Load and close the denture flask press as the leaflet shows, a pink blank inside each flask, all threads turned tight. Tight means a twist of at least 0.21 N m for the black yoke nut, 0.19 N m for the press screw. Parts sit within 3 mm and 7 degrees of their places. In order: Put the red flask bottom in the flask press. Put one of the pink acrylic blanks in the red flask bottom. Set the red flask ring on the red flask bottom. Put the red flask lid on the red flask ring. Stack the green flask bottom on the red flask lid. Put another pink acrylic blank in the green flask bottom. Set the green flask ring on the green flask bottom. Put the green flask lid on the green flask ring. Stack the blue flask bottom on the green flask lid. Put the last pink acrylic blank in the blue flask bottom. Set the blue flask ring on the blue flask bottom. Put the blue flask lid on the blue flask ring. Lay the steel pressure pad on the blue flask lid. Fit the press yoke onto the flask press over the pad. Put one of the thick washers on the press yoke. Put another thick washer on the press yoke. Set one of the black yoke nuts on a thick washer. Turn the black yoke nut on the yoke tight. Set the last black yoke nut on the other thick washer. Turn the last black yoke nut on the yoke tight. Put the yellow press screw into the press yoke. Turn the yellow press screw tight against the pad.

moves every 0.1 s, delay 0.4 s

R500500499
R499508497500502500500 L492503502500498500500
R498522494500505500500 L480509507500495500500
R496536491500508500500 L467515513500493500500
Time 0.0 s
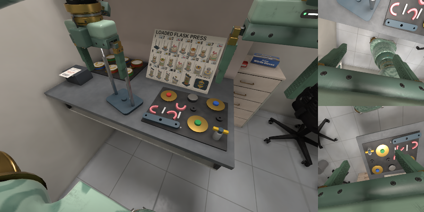C544 R540534300499600500408499539110e594491251 L458547333500600499592499461110e392510309

R495545488500511499500 L458519517501491500500
R494550487500512499500 L454520519501489501500
R494552486500512500500 L453521519500488501500
R495552486500512500500 L453521519500489501500
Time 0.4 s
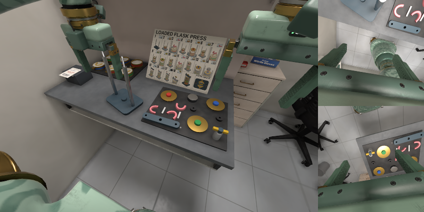C544 R539543298499600500411499545110e597495253 L450550337501600499594499467110e386515307

R495552486500512500500 L454521518500489501500
R494551486500512500500 L459518516500490501500
R494550486500512501500 L467514513501492500500
R496544489500511501500 L480508508501495500500
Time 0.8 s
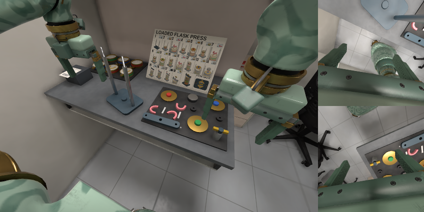C544 R537565292500600500420500560110e601506257 L430559345500600500598500483110e377526300

R497535491500509500500 L492503503
R498520494500505500500 L499500500500500501500
R499508497
hold
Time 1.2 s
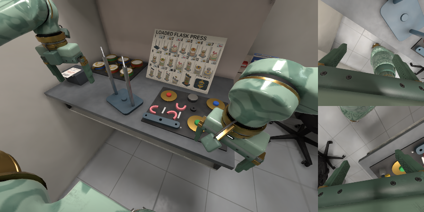C544 R535586287500600500432500573110e602518262 L417566351501600500600499494110e374532296

hold
hold
hold
hold
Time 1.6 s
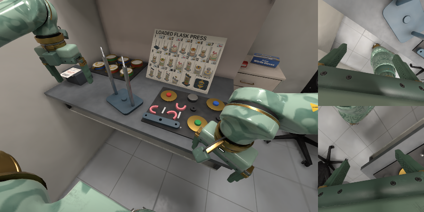C544 R534592286500600500435500576110e602522264 L416566351500600500600500494110e374532296

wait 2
L500499500
B502502500
B505504500
L500500500 B508507500
B511509500
B514512500
B516514500
B519517499
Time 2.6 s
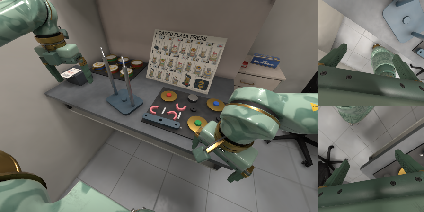C544 R534592286500600500435500576110e602522264 L416566351500600500600500494110e374532297

B521519499
B523521500
B525522500
B527523500
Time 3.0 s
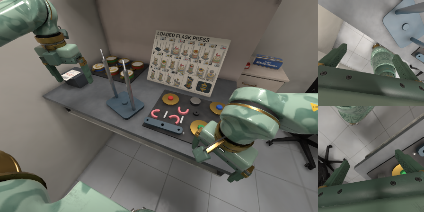C544 R534592286500600500435500576110e602522265 L416566351500600500600500494110e373532298

B528523499
B528524499
B528525500
B528525500
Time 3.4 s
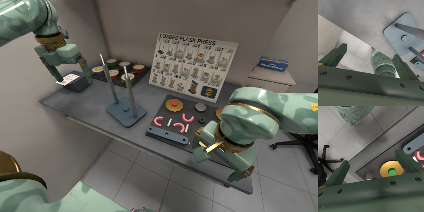C544 R534592286500600500435500576110e602522265 L417566351500600500600500494110e373532298

B528524500
B527524499
B526523499
B525521500
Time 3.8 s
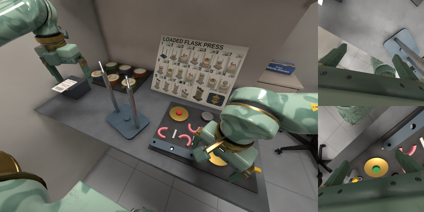C544 R534592286500600500435500576110e602522265 L416565351500600500600500494110e373532298

B523520500
B521518500
B519516499
B516514500
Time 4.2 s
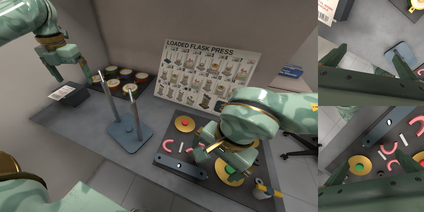C544 R534592286500600500435500576110e602522265 L417566351500600500600500494110e373532297

B513512500
B510509500
B507506500
B504503500
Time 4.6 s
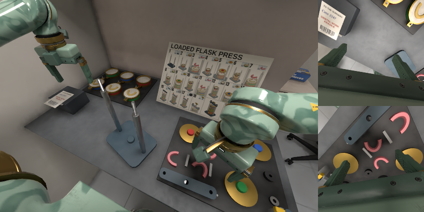C544 R534592286500600500435500576110e602522264 L417566351500600500600500494110e374532297

hold
hold
hold
hold
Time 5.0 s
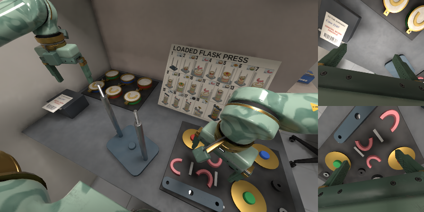C544 R534592286500600500435500576110e602522263 L417566351500600500600500494110e374532296

hold
L504506509500497500500
L508513520500495500500
L512519530500493500500
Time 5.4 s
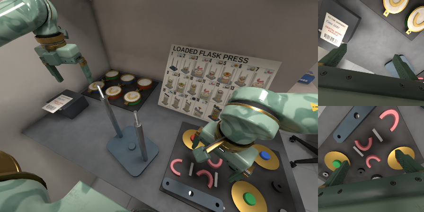C544 R534592286500600500435500576110e602522263 L417566351500600500600500494110e374532296

L515523535500491500500
L516525537501490500500
L516525539501489500500
L516525539501489500500
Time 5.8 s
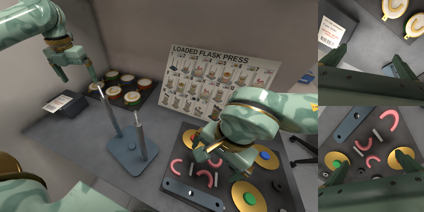C544 R534592286500600500435500576110e602522263 L420571358500600499600500501110e378530301

L516526538501490500500
L515527534501491500500
L512528528501491500500
L507527517
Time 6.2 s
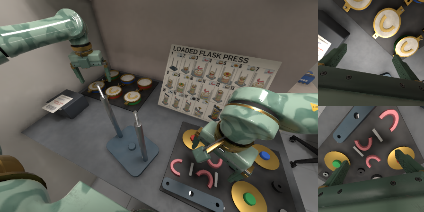C544 R534592286500600500435500576110e602522263 L427581375500600499599501516110e389527313

L502523507502498500500
L500514501
hold
hold
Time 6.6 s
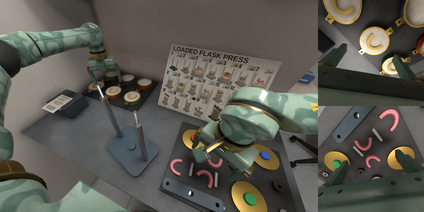C544 R534592286500600500435500576110e602522263 L432593386500600498596501527110e400531321

hold
L502509500500499500500e503501502
L504520500500498500500e505504503
L504525500
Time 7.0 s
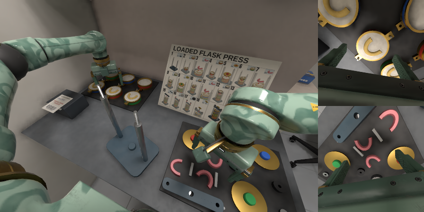C544 R534592286500600500435500576110e602522263 L432597387500600500596500528110e400532322

L501523500
L500518500
L500512499
L500506499
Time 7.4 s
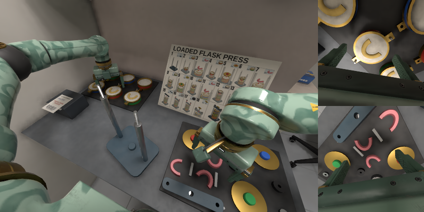C544 R534592286500600500435500576110e602522263 L433604387500600500596500529110e402534323

hold
L500499500
L500499500500500499460
L500499500500500499460
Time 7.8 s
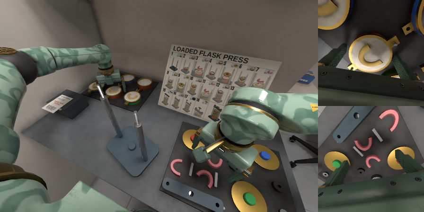C544 R534592286500600500435500576110e602522263 L433610387500600500596500529110e403537323

L500499499500500500460
L501499499500500500490
L500499499500500500490
L500499499500500500490
hold
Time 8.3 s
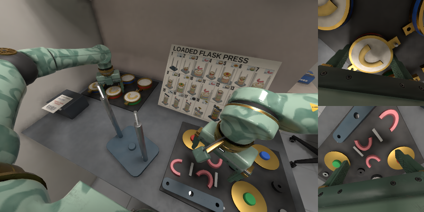C544 R534592286500600500435500576110e602522263 L433610387500600500596500529092e403537323

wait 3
L501484500
L502470498
L506463493501503500500
L512466485500506500500
L523475475500510500500
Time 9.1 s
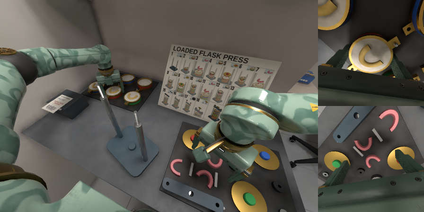C544 R534592286500600500435500576110e602522263 L433610387500600500596500530092e402536323

L531485466500513500500
L535490460500515500500e492492494
L535491459499516500500e497492497
L530492466499514500500e499493498
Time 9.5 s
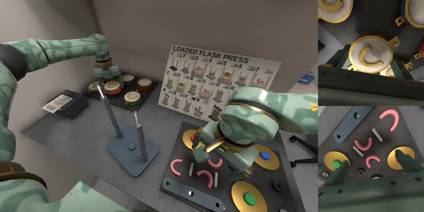C544 R534592286500600500435500576110e602522263 L437597383500600500597500524092e399531320

L523493475500510499500
L513496485500505499500
hold
L501498499
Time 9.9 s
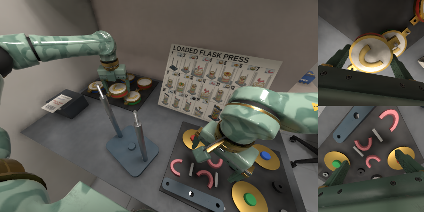C544 R534591286500600500435500576110e602521263 L450593366499600500600501502092e396528318

hold
B500500501
B500498508
B499494521
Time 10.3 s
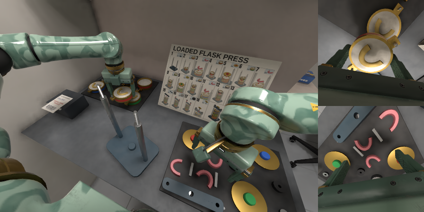C544 R534592286500600500435500576110e602522263 L455592361500600500600500496092e397527318

B498489537
B498486551
B498483562
B498481569
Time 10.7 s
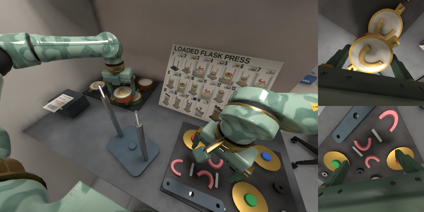C544 R534592286500600500435500576110e602522263 L455592361500600500600500496092e397527318

B497480573
B497480573
B498481568
B498483560
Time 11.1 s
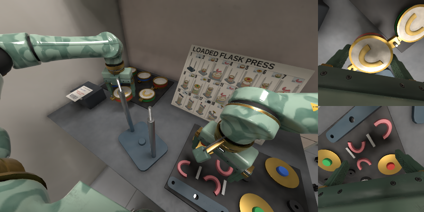C544 R534592286500600500435500576110e602522263 L455592361500600500600500496092e397527318

B498487549
B498490536
B499494521
hold
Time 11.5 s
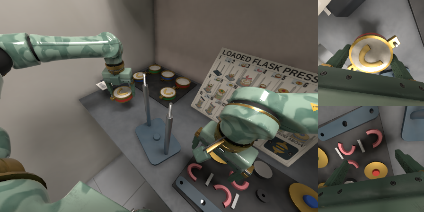C544 R534592286500600500435500576110e602522263 L455592361500600500600500496092e397528319

hold
hold
hold
hold
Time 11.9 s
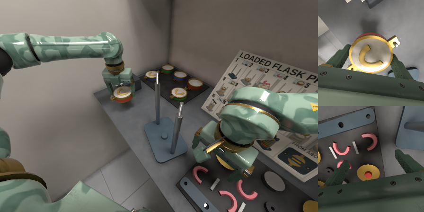C544 R534592286500600500435500576110e602522264 L455592361500600500600500496092e397528319

hold
L506497488500505500500
L513497475500509500500
L519496463500513500500
L522495457500516500500
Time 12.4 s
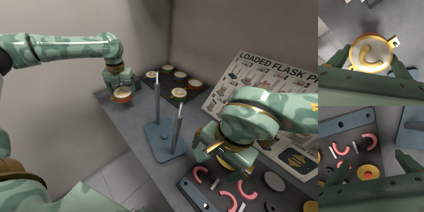C544 R534592286500600500435500576110e602522263 L455592361500600500600500496092e397527319

L524495455500518500500
L525496454500518500500
L525496454499518500500
L526496455499517500500
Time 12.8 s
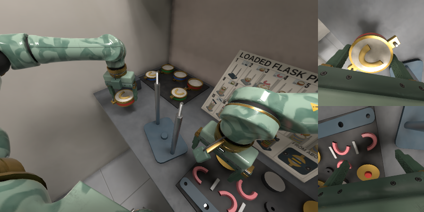C544 R534592286500600500435500576110e602522263 L461592350500600500598500481092e396527318

L530497458500514500500
L536500464500509499500
L543503475499503499500
L547505485499497500500
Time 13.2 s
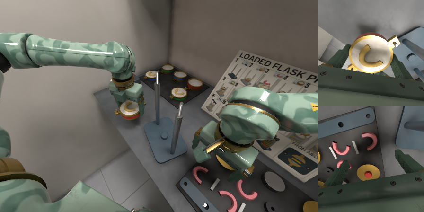C544 R534592286500600500435500576110e602522263 L471591331500600500590500456092e401525321

L545506492500494500500
L539506495500493499500
L525508498500495499500
L513510499
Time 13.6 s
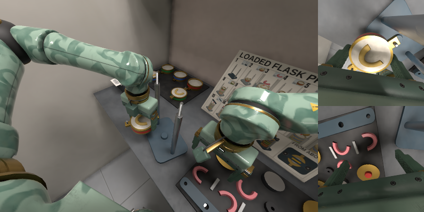C544 R534592286500600500435500576110e602522263 L487592318500600500585500447092e419521328

L505507500500499499500
hold
hold
hold
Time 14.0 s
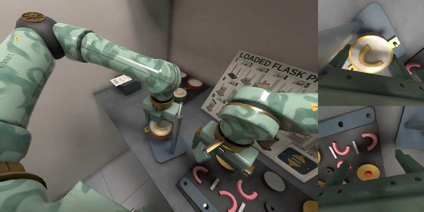C544 R534592286500600500435500576110e602522263 L500596316500600500589500454092e432523330

L502506498
L505514496501499500500
L504515497
L502510498
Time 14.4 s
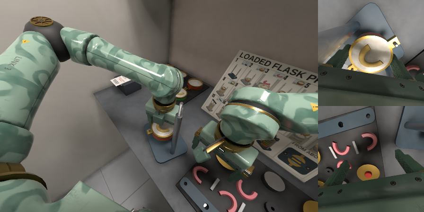C544 R534592286500600500435500576110e602522263 L501598316500600500589499454092e432523331

L501507499500500500500
L500507499
L500508499
L500508500
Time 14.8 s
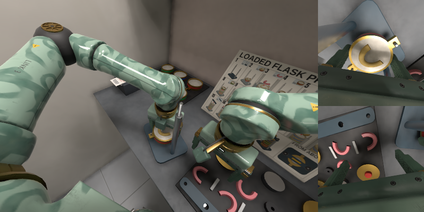C544 R534592286500600500435500576110e602522263 L502604315500600500589500455092e435527331

hold
L499500499
hold
hold
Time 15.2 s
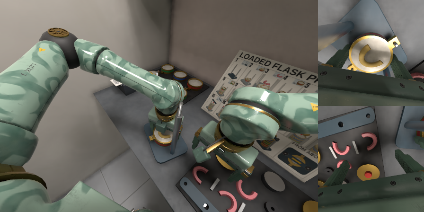C544 R534592286500600500435500576110e602522263 L503608315500600500589500455092e436530332

L499501499500500500510
hold
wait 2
L500492500
L500478500
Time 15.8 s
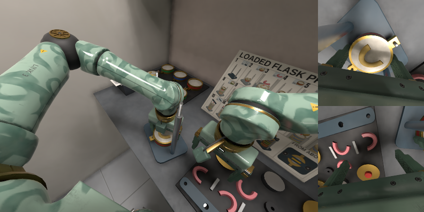C544 R534592286500600500435500576110e602522264 L502608315500600500589500455102e436530332

R499500499500502500500 L495469500500501500500
R497502498500506500500 L487467500
R495504498500511500500 L474469502499503500500
R493506497500514500500 L462473505499505500500
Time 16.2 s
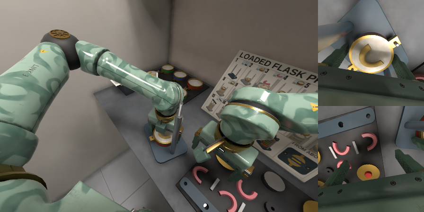C544 R534592286500600500435500576110e602522263 L502606315500600500589500455102e435527332

R493507497500515500460 L456480512500507500500
R493508497500515500460 L457486522500510501500
R495512498501512500460 L463493534500513501500
R497516498500507500460 L471501543500515501500
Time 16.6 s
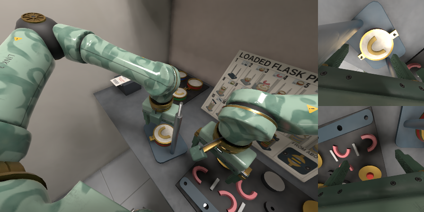C544 R533593285500600500444500583110e601524265 L495593316501600500588499452102e422520328

R499514499500503500460 L476505548500516501500
L477506550500517501500
L478507549500517501500
L478507548500517501500
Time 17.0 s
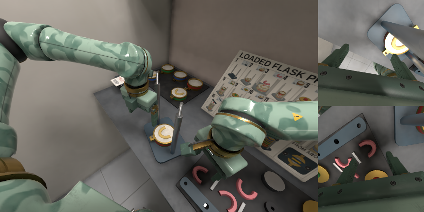C544 R531598284500600500461500592070e600528267 L478588327501600500579499439102e405524323

L480506543501515501500
R500500500 L485504534501511501500
L490503522501507501500
L496502510
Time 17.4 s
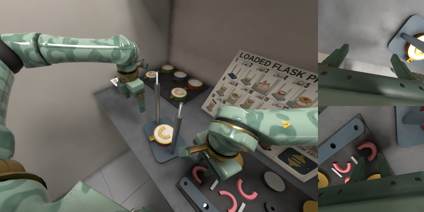C544 R530601284500600500463500593030e600529267 L469590348501600499561499421102e401529322

L499500503501501500500
hold
hold
R496507502
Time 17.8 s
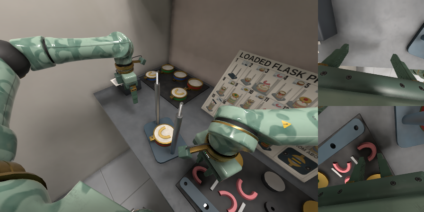C544 R530601284500600500463500593030e600529267 L464592361500600499549499413102e402531323

R493515504500501500500
R494519503
R497517501
R499513500
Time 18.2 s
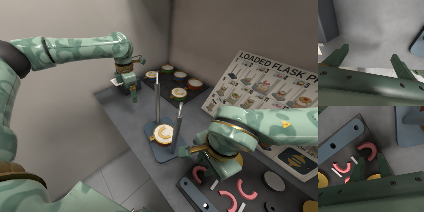C544 R530601285500600500463500593030e599530268 L464592361500600500549500413102e402531323

R500509499
R500505499
hold
hold
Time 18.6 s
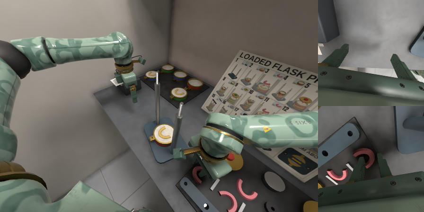C544 R528609286500600499464500593030e597535270 L464592361500600500549500413102e402531323

R500499500501500499480
hold
R500499499500500500500
hold
